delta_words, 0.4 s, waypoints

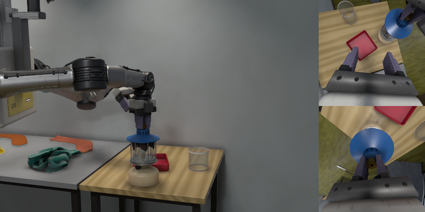R -66 328 1424, 0 100 0, 78 0 62, 24. L -117 288 1610, 49 77 -41, -64 0 -77, 65. Base. Camera 562, 0 18 98, 100 1 0

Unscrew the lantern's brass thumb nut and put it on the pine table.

R right 1 down 4 ccw 53 close 23 L away 1 tipaway 0 B500499500
